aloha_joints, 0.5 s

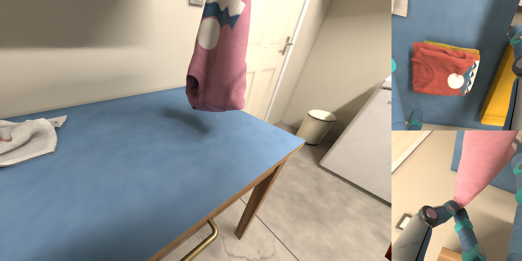R joints 121 75 -72 95 95 -104 -19, 474 -321 514, 50 -17 -85, 42 90 7, 0, tips 0 -7 125, 75 0 122, 0 4 127, -75 0 122. L joints 64 88 -32 109 -73 112 -79, 378 411 318, 0 0 -100, -51 -86 0, 126, tips 0 73 123, 93 0 112, 0 -72 123, -93 0 112. Torso joints 436. Base. Head -29 34. Camera 154 -42 246, 72 -39 -57, -48 -88 0
[1.109, 1.535, -0.558, 1.902, -1.280, 1.953, -1.376, 1.00, 0.000, 0.073, 0.123, 0.093, 0.000, 0.112, 0.000, -0.072, 0.123, -0.093, 0.000, 0.112, 2.116, 1.307, -1.263, 1.655, 1.661, -1.819, -0.336, 0.00, 0.000, -0.007, 0.125, 0.075, 0.000, 0.122, 0.000, 0.004, 0.127, -0.075, 0.000, 0.122, 0.436, 0.000, 0.000, 0.000, -0.499, 0.601]

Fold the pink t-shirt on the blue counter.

[1.111, 1.532, -0.559, 1.901, -1.281, 1.955, -1.374, 1.00, 0.000, 0.072, 0.123, 0.096, 0.000, 0.108, 0.000, -0.072, 0.123, -0.096, 0.000, 0.108, 2.071, 1.342, -1.285, 1.670, 1.637, -1.820, -0.232, 0.00, 0.000, 0.025, 0.100, 0.076, 0.000, 0.122, 0.000, -0.043, 0.084, -0.075, 0.000, 0.121, 0.436, 0.000, 0.000, 0.000, -0.498, 0.600]
